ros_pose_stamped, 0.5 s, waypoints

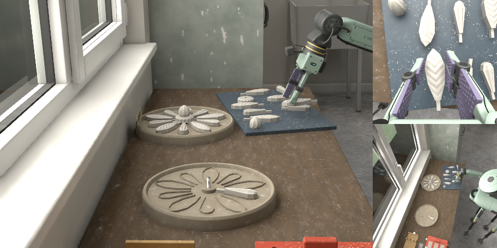R 585 -184 85, 39 11 -92, 39 -92 5, 35. Base. Camera 268 1576 582, 34 -89 -31, -94 -35 -3
pose: {position: {x: 0.5846, y: -0.1843, z: 0.0847}, orientation: {x: -0.958, y: -0.201, z: -0.205, w: 0.017}}
gripper: {position: 0.0345}
base: {forward: 0.0000, left: 0.0000, turn_left: 0.000}

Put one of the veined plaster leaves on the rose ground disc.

pose: {position: {x: 0.6567, y: -0.0794, z: 0.1259}, orientation: {x: -0.888, y: -0.391, z: -0.204, w: -0.127}}
gripper: {position: 0.0249}
base: {forward: 0.0000, left: 0.0001, turn_left: 0.000}
